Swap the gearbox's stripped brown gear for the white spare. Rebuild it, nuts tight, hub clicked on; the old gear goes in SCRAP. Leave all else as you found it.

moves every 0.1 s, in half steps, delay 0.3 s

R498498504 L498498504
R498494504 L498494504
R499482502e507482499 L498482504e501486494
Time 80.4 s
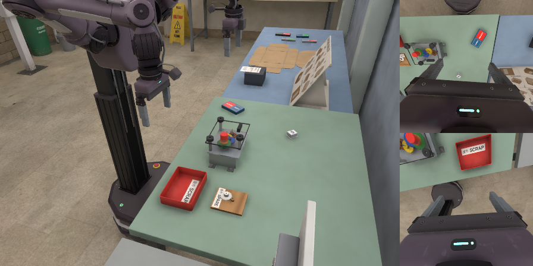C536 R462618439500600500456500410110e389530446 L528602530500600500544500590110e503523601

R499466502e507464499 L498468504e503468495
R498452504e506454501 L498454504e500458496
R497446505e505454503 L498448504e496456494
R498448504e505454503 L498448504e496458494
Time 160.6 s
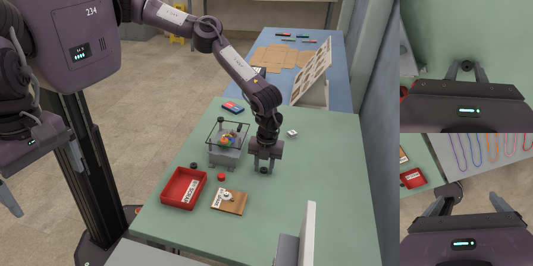C536 R431593339500600500447500415110e359505354 L548679438500600500594500466038e502570484

L497456505500504500500
L495430511500528500500
L487412518500556500500
L478406529500582500500e523414552
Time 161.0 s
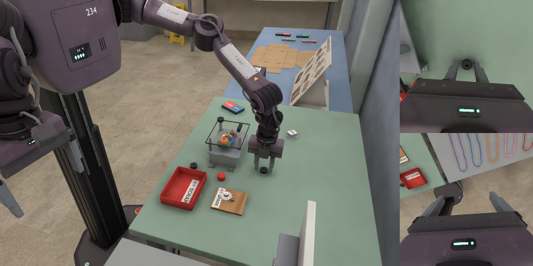C536 R431593338500600500447500415110e359505354 L549676438500600500594500466038e503569485

L469414543502602501500
L460426558502610501500
L451440570500610500500e502448581
L446456576500610500500e496466588
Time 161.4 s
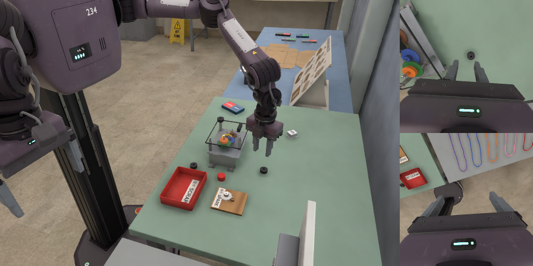C536 R431593339500600500447500415110e359505354 L545658442501600500567499426038e509554496

L442468580501610503500e490478591
L441478582501612503500e485494593
L440490584502612501500e479504590
L441500582500610500500e473510589
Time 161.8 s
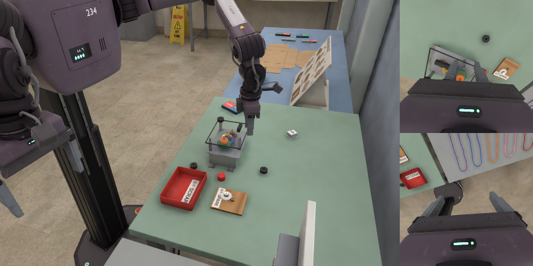C536 R431593339500600500447500415110e359505354 L535646457501600500489500401038e509541515

L442508580500608500500e468526585
L447514574502592501500e468530571
L454520564502570501500e470518559
L468520542500542500500e479514537
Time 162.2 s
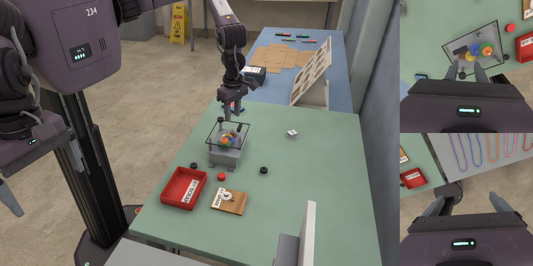C536 R431593339500600500447500415110e359505354 L522644475501600500419500441038e504541536

L482518522500516500500e491510513
L493512510e499508502
hold
L497498501500500500500
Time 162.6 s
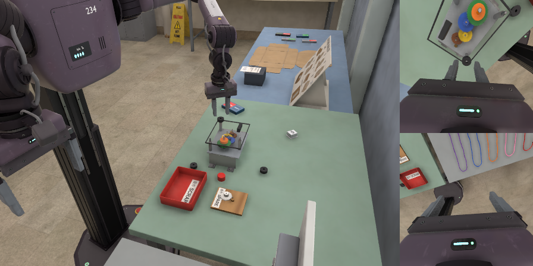C536 R431593339500600500447500415110e359505354 L514648487501600500402501482038e497545550

L497498501
hold
hold
L500500500
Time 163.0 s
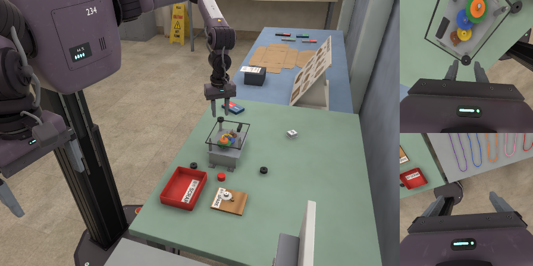C536 R431593339500600500447500415110e359505354 L513650487500600500402501482038e496546551

L501500498
hold
hold
hold
L497514501
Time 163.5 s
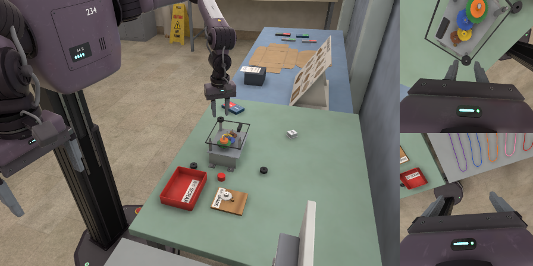C536 R431593339500600500447500415110e359505354 L513650487501600500402501482038e497546551

L497526501
L499528502e505516494
L499522502e502516496
Le502510496
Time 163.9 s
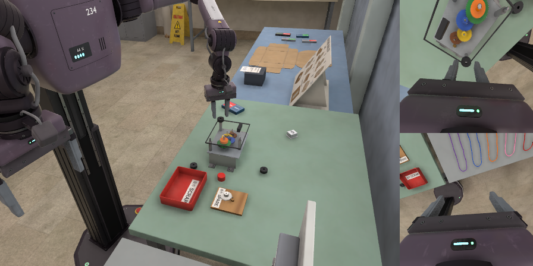C536 R431593339500600500447500415110e359505354 L513652487500600500402500482038e497547550

L499502502
hold
L497498501500500500462
hold
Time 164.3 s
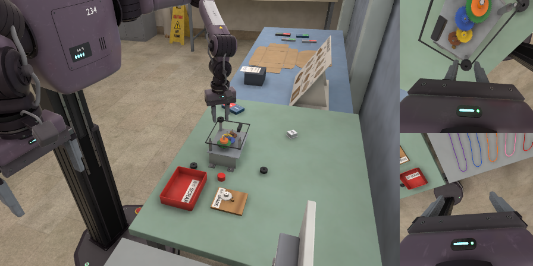C536 R431593339500600500447500415110e359505354 L514656487500600500402500482038e497549550

hold
hold
hold
hold
hold
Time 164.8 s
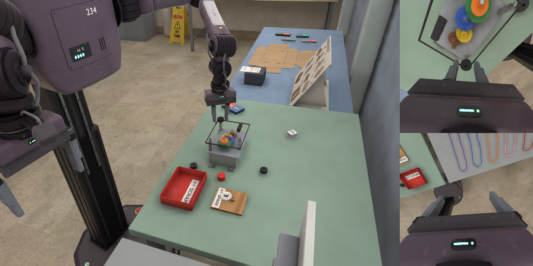C536 R431593339500600500447500415110e359505354 L513656487500600500402500482029e497550550

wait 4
L496500500
hold
hold
L496500500500454500500
L496500500500408500500
L496500500500392500500
L496500500498390499500
L496500500498388499500e502502496
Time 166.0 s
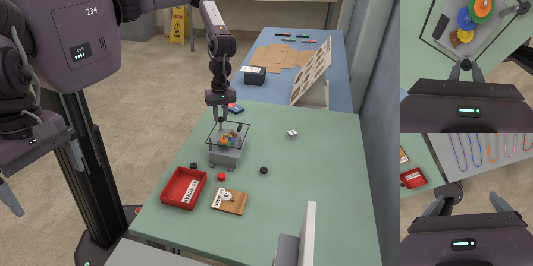C536 R431593339500600500447500415110e359505354 L514656487500600500405500469026e497550550

L496498500500390500500
L496498500500390500500
L496498500500390500500
L496498500500388500500
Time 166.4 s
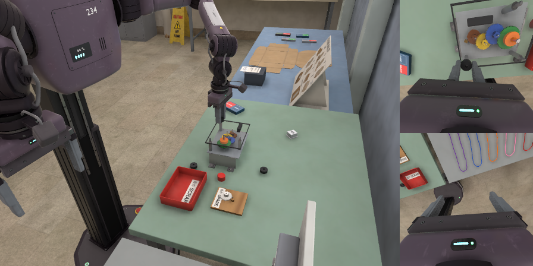C536 R431593339500600500447500415110e359505354 L514656487500600500457500410026e497551550

L496500500498388499500
L496500500498388499500e501502498
L496498500498390499500
L496498500498390499500
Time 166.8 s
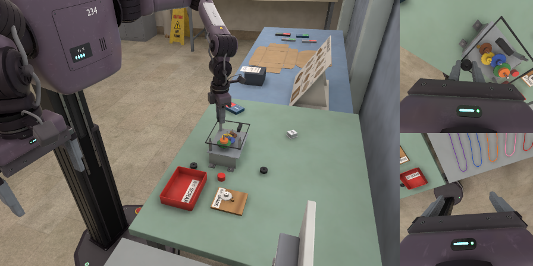C536 R431593339500600500447500415110e359505354 L514656487500600500538500407026e496553551

L496498500498388499500
L496498500498388499500
L496500500498390499500e501502498
L496498500498390499500
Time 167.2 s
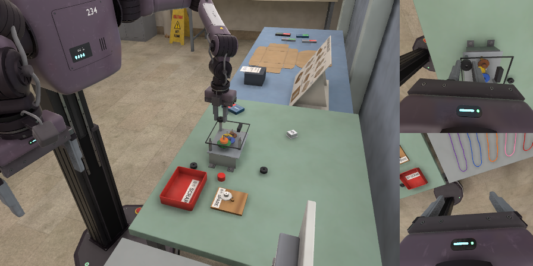C536 R431593339500600500447500415110e359505354 L514656487500600500594500465026e496554551

L496498500500390500500
L496498500500388500500
L496498500500388500500
L496498500500390500500e503504495
